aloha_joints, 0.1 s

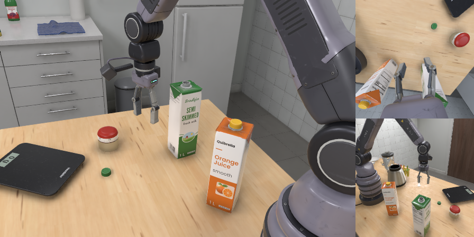R joints -31 34 108 0 38 88, 361 212 1116, -1 -1 -100, 84 54 -2, 45. Camera -237 324 1461, 82 -26 -51, -27 -96 5
[-0.534, 0.600, 1.891, -0.007, 0.669, 1.540, 0.49]

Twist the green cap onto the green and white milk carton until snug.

[-0.573, 0.714, 1.774, -0.009, 0.664, 1.265, 0.49]
